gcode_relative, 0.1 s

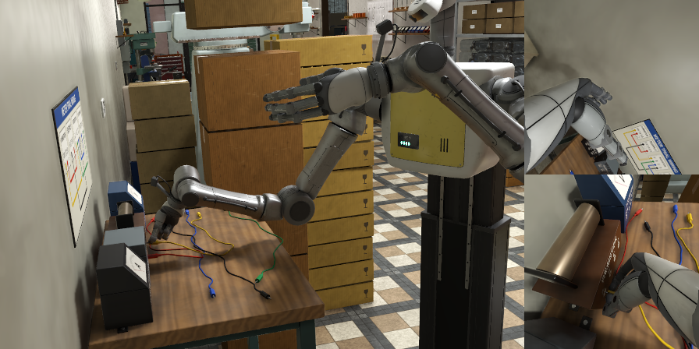R 600 -646 37, 66 4 -75, -44 -79 -42, 0, tips 18 39 122, 19 61 123, 7 49 67, -11 46 60. L 646 22 540, 19 -98 -8, -95 -20 24, 104, tips 9 10 133, 25 -112 135, 7 -113 135, -11 -113 131. Base. Camera 1360 723 656, -65 -72 -27, -73 68 -6

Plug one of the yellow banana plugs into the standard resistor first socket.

T1 G91 G1 X-0.9 Y0.2 Z0.5 A0.0 B0.0 C0.0 S1.2
T2 G91 G1 X0.4 Y-0.3 Z-0.2
